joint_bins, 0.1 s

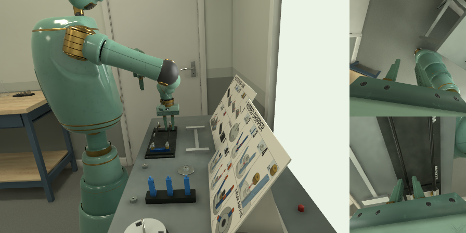R joints 70 16 -107 94 -138 82 -11, 366 -41 46, 0 0 -100, -95 30 0, 24. L joints 54 90 -75 123 101 -84 59, 301 422 172, 0 0 -100, 0 -100 0, 40. Torso joints 462. Base. Camera 126 -1168 508, 22 92 -33, 96 -26 -8

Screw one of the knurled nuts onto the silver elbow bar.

131 130 128 133 129 130 127 55 128 128 128 128 128 128 128 93 128 128 128 128
